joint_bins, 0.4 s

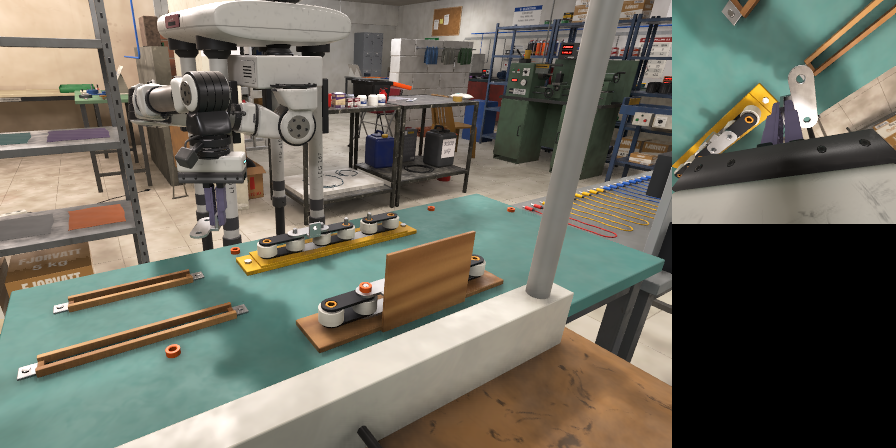R joints 104 98 -78 110 -78 98 40, 544 -340 116, 0 -1 -100, -54 -84 0, 5. Torso joints 591. Base. Camera 1245 -577 399, -75 54 -38, 58 81 2

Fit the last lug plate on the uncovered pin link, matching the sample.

113 139 129 160 141 116 232 0 128 128 128 128
